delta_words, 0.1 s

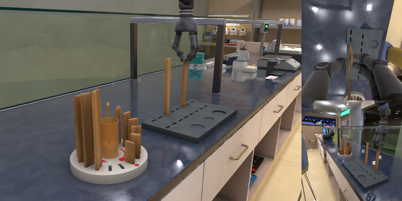R 162 161 1267, 3 100 -3, 81 -4 -58, 5, tips 0 -15 176, 15 12 178, -15 12 178. Base. Camera 423, 0 28 96, 100 -2 0

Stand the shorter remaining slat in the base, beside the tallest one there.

R right 0 close 5t500517491i500488494m500488494 B500500500
